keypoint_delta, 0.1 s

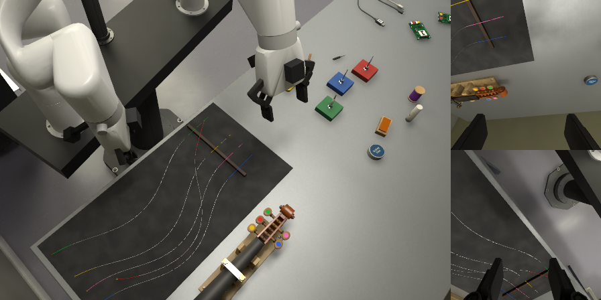R -185 748 414, 11 99 11, -18 -9 98, 56. L 169 665 472, 25 89 -38, 83 1 55, 89. Camera 890, 5 88 47, 100 -5 0

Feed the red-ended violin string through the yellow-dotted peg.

R525507508515498516494499500 L508495490507494486503496492
